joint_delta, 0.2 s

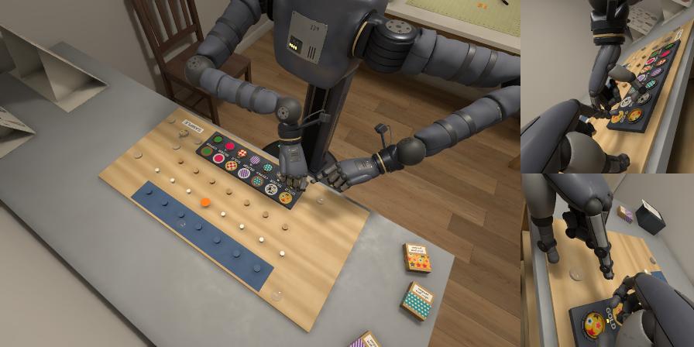R joints 69 -2 -91 100 40 -70 52, 385 207 864, 0 -1 -100, 60 80 0, 21, tips 17 22 107, 17 72 108, 6 43 74, -10 40 66, -22 39 59. L joints 92 115 -127 137 -63 11 121, 334 298 886, 33 -25 -91, -72 56 -41, 32, tips 26 -27 127, 20 -107 124, 6 -41 69, -10 -38 61, -22 -38 56. Torso joints 665. Base. Camera 785 420 1582, -41 -36 -84, -67 74 1

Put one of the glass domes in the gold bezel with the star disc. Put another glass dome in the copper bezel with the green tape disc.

R500500500500500500500501t500500500i500500500m500500499r500500499l500500499 L500500500500500500500533t490535498i495502501m501497504r500499502l501499503 B500500500
